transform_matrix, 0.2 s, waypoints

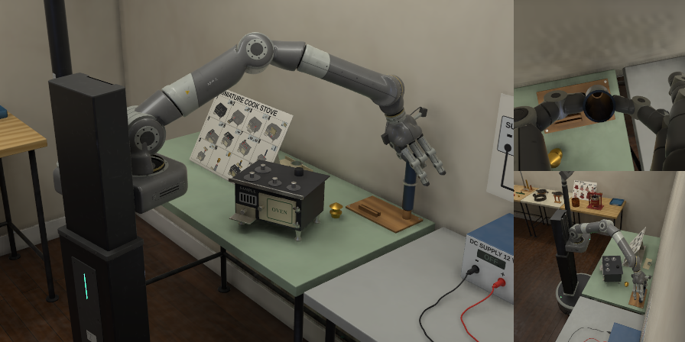R 736 -472 197, 39 -18 -90, -40 -92 1, 28, tips 0 -27 157, 30 100 175, 0 24 159, -30 97 175. Base. Camera -1056 -1434 1057, 68 61 -41, 67 -74 0
matrix: 0.832 -0.399 0.387 0.736 -0.357 -0.917 -0.179 -0.472 0.426 0.011 -0.905 0.197; gripper: 0.028; thumb: 0.000 -0.027 0.157; index: 0.030 0.100 0.175; middle: 0.000 0.024 0.159; ring: -0.030 0.097 0.175
base: 0.000 0.000 0.000

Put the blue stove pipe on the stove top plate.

matrix: 0.834 -0.398 0.382 0.732 -0.353 -0.917 -0.184 -0.469 0.423 0.019 -0.906 0.201; gripper: 0.014; thumb: 0.000 -0.010 0.149; index: 0.030 0.101 0.174; middle: 0.000 -0.003 0.145; ring: -0.030 0.095 0.176
